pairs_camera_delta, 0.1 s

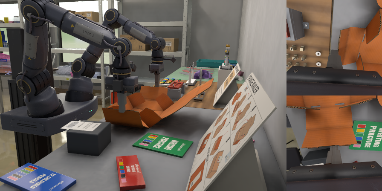R -78 49 902, -1 97 23, 95 9 -31, 0. L 77 -57 1347, 0 97 25, -32 23 -92, 0. Base. Camera 1195, 1 -97 -24

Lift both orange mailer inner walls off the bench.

R: position x=+13 y=-34 z=+29 rotation rx=+0.3 ry=-0.1 rz=+0.0 grip=+1 | L: position x=-12 y=-17 z=-42 rotation rx=-0.3 ry=+0.1 rz=+0.2
